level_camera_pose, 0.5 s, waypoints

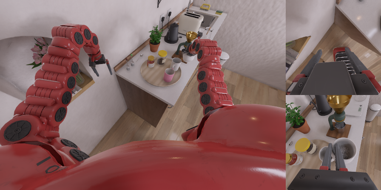R 347 482 685, 8 70 71, 93 21 -30, 10. L -266 491 464, 0 100 0, 98 0 17, 80. Camera 668, 0 86 51, 100 0 0
R587620421508570571593521470010 L434623366500600500598500517080

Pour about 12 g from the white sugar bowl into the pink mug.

R567613411501580561581535453000
